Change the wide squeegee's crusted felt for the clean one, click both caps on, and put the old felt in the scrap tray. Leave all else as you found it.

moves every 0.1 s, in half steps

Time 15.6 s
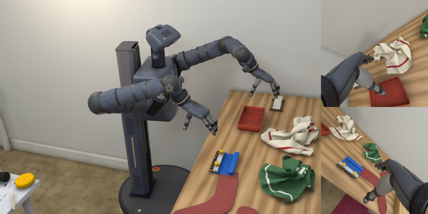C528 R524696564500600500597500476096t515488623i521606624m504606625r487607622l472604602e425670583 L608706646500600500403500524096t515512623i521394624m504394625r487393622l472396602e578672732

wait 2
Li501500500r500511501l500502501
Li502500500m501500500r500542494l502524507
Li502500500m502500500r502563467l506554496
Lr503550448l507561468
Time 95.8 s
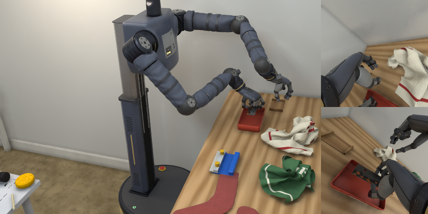C528 R601736664507600498593493464021t516522607i517570608m506545563r490543556l478542551e515699620 L632713649506600502406507466031t515476625i524431625m506430626r490460566l479460559e591640714

R500522503
R500540503
R502548504499500502500
R500546503
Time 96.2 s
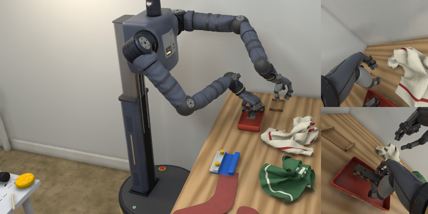C528 R601743664506600497593493463021t516522607i517570608m506545563r490543556l478542551e514700621 L632713649506600502406507466031t515476625i524431625m506430626r490460566l479460559e591640714

R500542503
R499536502t500502499i501495498
R500518500t500501500i500498500
Rt500499500i500501500
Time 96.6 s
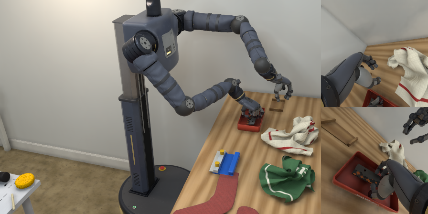C528 R601750665506600497593493463021t516522607i517570608m506545563r490543556l478542551e512702623 L632713649506600502406507466031t515476625i524431625m506430626r490460566l479460559e591640714

R500496500t500498500i500502500
R500496500t499496500i500504500
Ri500505500m500500502r500499501l500499501
R500494500i499505500
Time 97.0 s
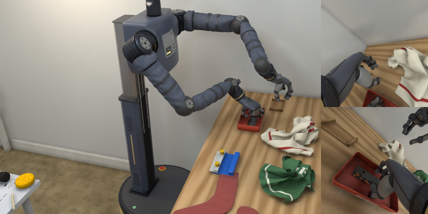C528 R601750665506600497593493463022t516521607i517571608m506545564r490543556l478542551e512702623 L632713649506600502406507466031t515476625i524431625m506430626r490460566l479460559e591640714

R500480500t499496500i499506500
R500462500i499506500r500500501e510490490
R507442500t501499500i500502500m500499502r500500502l501500501e517484491
R515428504t501501500i500499500m500499505r500499504l501498503e525478497
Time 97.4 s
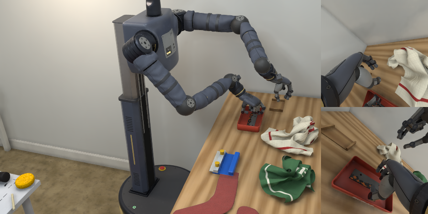C528 R602742665507600497593493463029t515517607i516578608m506544566r490542557l478541552e514700622 L632713649506600502406507466031t515476625i524431625m506430626r490460566l479460559e591640714

R527430508i500498500m500500506l501499505e537468501
R537440508m500500506r500497504e550454498
R535456507m500500504r500498504l500500502e548452494
R526472505l500500502e536458492
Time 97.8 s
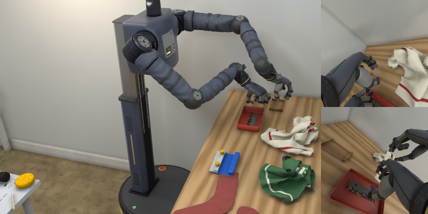C528 R608729666506600497593493464027t516518607i516576608m506544573r490539563l478540557e523691621 L632714649506600502406507466031t515476625i524431625m506430626r490460566l479460559e591640714

R513486503i500499500m500500501r500500502e521476496
Rm500500501r500500502l501500502
Rr500501502
hold
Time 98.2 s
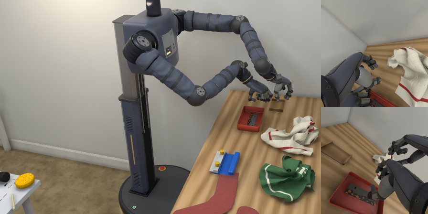C528 R610728667506600497593493463026t516519607i516575608m506544574r490539565l479539559e526688621 L632714649506600502406507466031t515476625i524431625m506430626r490460566l479460559e591640714

R500500500l500500501
hold
hold
Ri500500499
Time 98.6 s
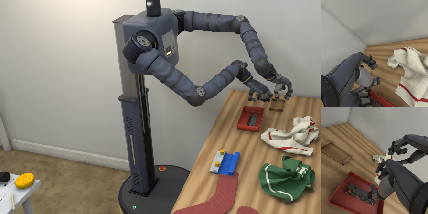C528 R610728667506600497593493463026t516519607i516575608m506544574r490540566l478539560e526688621 L632713649506600502406507466031t515476625i524431625m506430626r490460566l479460559e591640714

hold
hold
hold
hold
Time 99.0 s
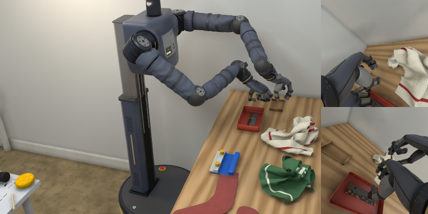C528 R610728667506600497593493463026t516519607i516575608m506544574r490540566l478539560e526688621 L632713649506600502406507466031t515476625i524431625m506430626r490460566l479460559e591640714

done
